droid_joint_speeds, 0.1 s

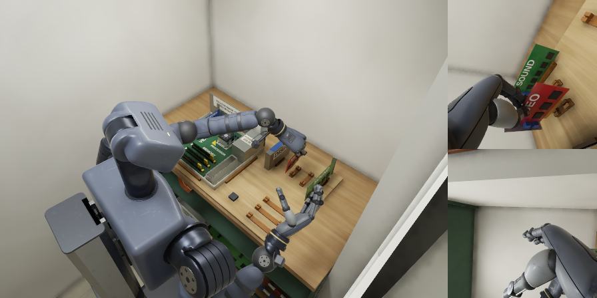R joints -20 3 2 139 113 -6 16, 423 -193 341, 44 58 68, 82 -56 -5, 96, tips 15 -12 123, 21 106 124, 4 106 125, -13 107 122, -28 104 102. L joints 62 18 -54 74 63 -58 -52, 688 18 145, 50 2 -86, -11 99 -4, 0, tips 15 -43 123, 24 -53 126, 6 -53 125, -10 -41 60, -21 -40 54. Torso joints 684. Base. Camera -82 -491 1088, 43 55 -72, 78 -63 -2

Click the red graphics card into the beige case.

[0.00, 0.01, -0.01, 0.00, -0.01, 0.01, 0.00, 0.00, 0.000, 0.000, 0.000, 0.000, 0.000, 0.000, 0.000, 0.000, 0.000, 0.000, 0.000, 0.000, 0.000, 0.000, 0.000, 0.13, 0.29, 0.18, 0.56, 0.16, -0.38, 0.24, 1.00, 0.000, 0.000, 0.000, 0.000, 0.000, 0.000, 0.000, 0.000, 0.000, 0.001, -0.006, -0.014, -0.002, -0.007, -0.010, -0.001, 0.000, 0.000, 0.00]
